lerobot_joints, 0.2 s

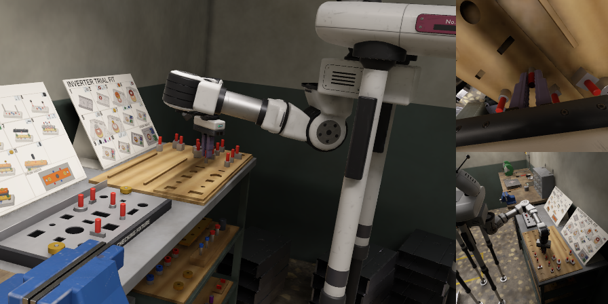R joints -34 100 91 112 81 85 32, 661 -180 911, 0 -1 -100, 94 -35 0, 11. Torso joints 617. Camera -30 1107 1294, 42 -87 -25, -89 -45 9
{"j1.pos": -33.5, "j2.pos": 100.1, "j3.pos": 91.2, "j4.pos": 112.3, "j5.pos": 80.8, "j6.pos": 84.7, "j7.pos": 32.3, "grip.pos": 10, "t1.pos": 616.6}

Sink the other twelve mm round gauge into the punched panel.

{"j1.pos": -33.7, "j2.pos": 101.1, "j3.pos": 89.6, "j4.pos": 112.1, "j5.pos": 79.2, "j6.pos": 85.7, "j7.pos": 32.5, "grip.pos": 0, "t1.pos": 616.7}
